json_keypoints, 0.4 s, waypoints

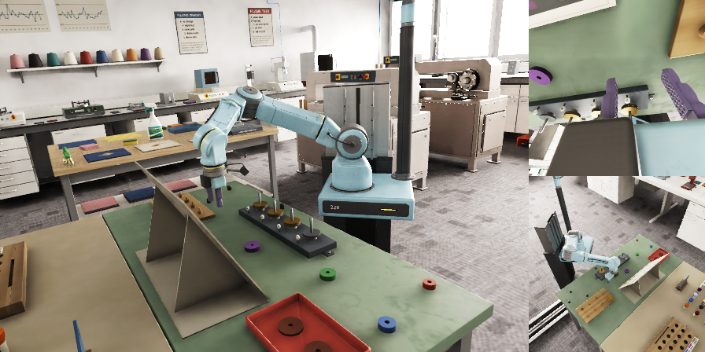R 463 -360 88, 0 1 -100, -64 -77 0, 56. Base. Camera 1408 132 481, -90 -32 -29, -31 95 -8
{"arm": {"points": [463.9, -360.7, 207.6, 487.8, -330.8, 87.7, 439.0, -389.1, 87.5]}, "base": [0.0, 0.0, 0.000]}

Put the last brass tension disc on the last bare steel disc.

{"arm": {"points": [452.9, -497.4, 178.7, 477.1, -468.1, 58.7, 428.2, -526.3, 58.8]}}
